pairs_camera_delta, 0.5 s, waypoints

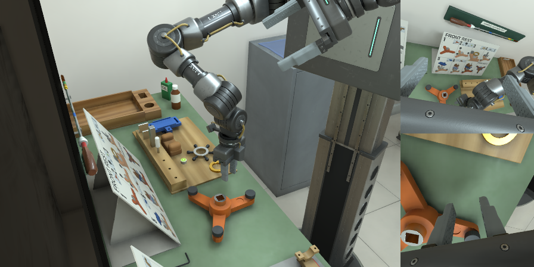R 91 127 1181, 2 83 56, 60 -45 65, 36. L 146 -173 702, -81 42 40, -13 -80 58, 110. Base. Camera 843, -2 -83 -56

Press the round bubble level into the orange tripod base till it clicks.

R: position x=-149 y=-60 z=+128 rotation rx=-0.8 ry=-22.0 rz=-14.7 | L: position x=+0 y=+0 z=+0 | base forward=+0 left=+0 turn_left=+0.0
